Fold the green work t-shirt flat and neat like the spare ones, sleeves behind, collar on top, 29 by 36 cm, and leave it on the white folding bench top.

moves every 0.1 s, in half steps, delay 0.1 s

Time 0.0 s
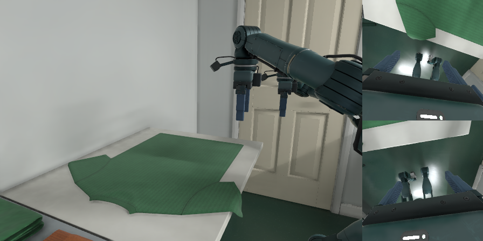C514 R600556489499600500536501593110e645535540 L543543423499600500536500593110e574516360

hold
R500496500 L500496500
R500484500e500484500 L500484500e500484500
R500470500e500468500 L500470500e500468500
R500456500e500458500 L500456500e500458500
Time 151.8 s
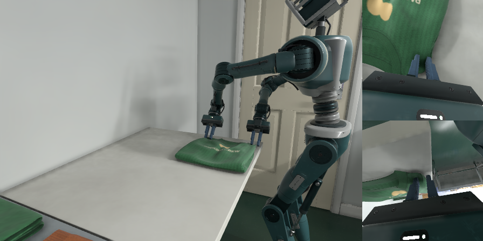C514 R586605529468570436590500455020e635542628 L532606556472577442410500544019e547518528

R506498498 L492496503
R503494498 L492494503
R502482499 L494484502
R499470498 L497472500
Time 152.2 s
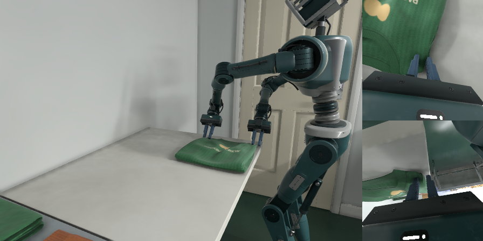C514 R587603528468570436590500455019e636542628 L531604557471577442410500544019e547517528

R496464498502500499500 L498464497503500498500
R493462498505500496500e478468501 L498462494508500497500
R490460497509500496500e470462497 L500462490511500494500
R488460497509500496500e470460493 L500462490514500492500
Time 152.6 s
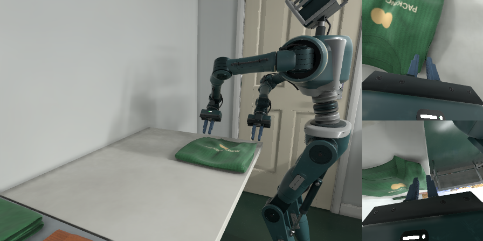C514 R586595528469573438589500455019e632537629 L531596556473580446410500544019e543511523

R487464500509500496500 L500466490514500492500
R490470500508500497500 L500472493511500494500
R494484499 L501486494506500498500
R497494500502500499500
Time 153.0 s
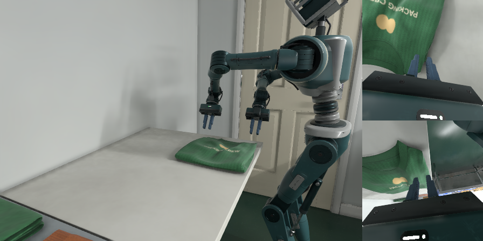C514 R584589528471576442589500455019e628531628 L530590554476585453410500544019e540505515

hold
L500500500
R501498502500500500511 L500498500499500498510
R503486508 L504484502502500499500
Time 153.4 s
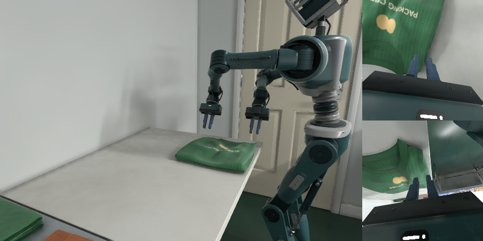C514 R584589528471577442589500455021e628530628 L531590554477585453410500544019e540505515

R508468517498500501527 L508470507502500499526
R512452526 L510454510503500498500
R515444534498500501532 L515446514503500498529
R518438541 L522438519504500499500
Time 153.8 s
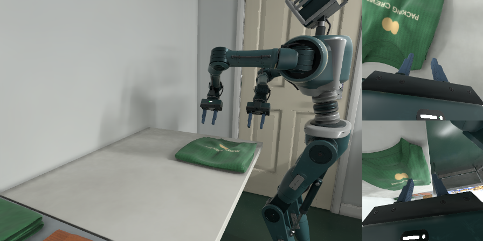C514 R586580533471576442589500455056e631525634 L533581556478587455410500545054e539500514

R524436549497500500527e534446549 L528434521504500499527
R528436557497500500500e545444554 L534432525505498496500
R531438562498500501521e556446555 L537436530505500496522e509462516
R534442565498500501500e569452556 L542440533503500498500
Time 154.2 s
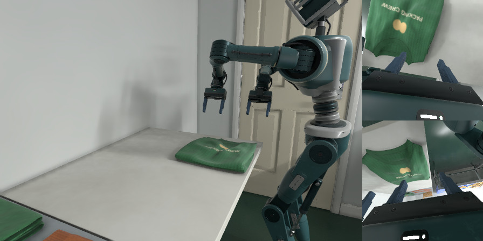C514 R592566545470575441589500455092e640513645 L540567561479589458410500544090e540493515

R535448566496500501513e576454548 L548444534503500498514
R534456562e581466544 L548454531503500498500
R532464556498498501506e578472537 L544460529503500498507
R528474547 L538470527
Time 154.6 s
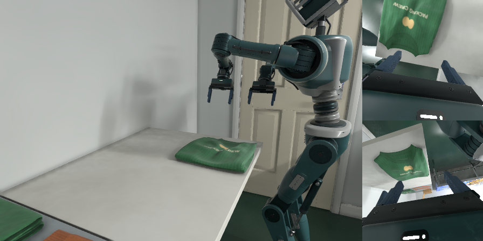C514 R600556558469573439589501455110e657505654 L550557568480590461410500545110e543487519

R520482537499500498500 L528478521
R511490522 L517488512
hold
hold
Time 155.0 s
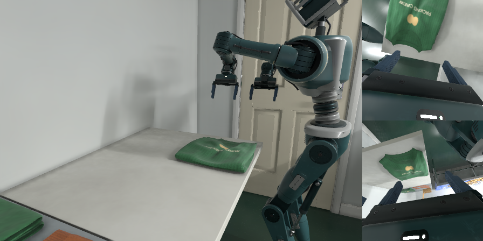C514 R603554563470573439589500455110e665504656 L554554571481590461410500544110e544486522

hold
hold
hold
hold
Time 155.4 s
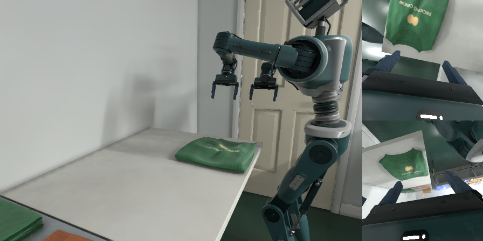C514 R603554563470573439590500455110e664504656 L554554571481590461410500544110e544486522

hold
hold
hold
hold
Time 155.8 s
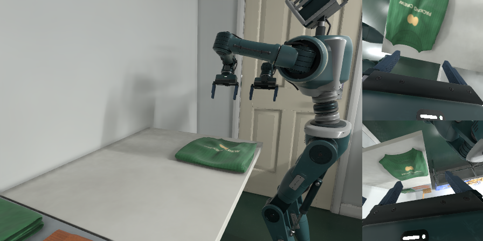C514 R603554563470573439590500455110e664504656 L554554571481590461410500544110e544486522

done
